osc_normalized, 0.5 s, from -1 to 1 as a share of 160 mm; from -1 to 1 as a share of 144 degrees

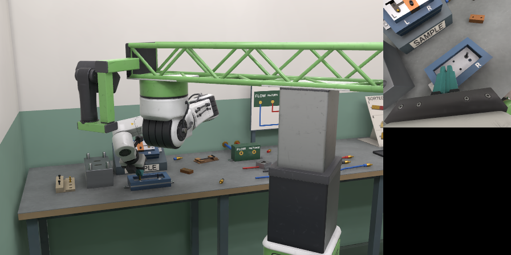R 675 -333 887, 19 -68 -71, -96 -27 0, 4. Base. Camera -327 1020 1455, 47 -85 -22, -88 -48 -1

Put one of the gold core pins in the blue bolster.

[0.002, 0.003, -0.058, 0.000, 0.000, 0.000, 1.00, 0.000, 0.000, 0.000]
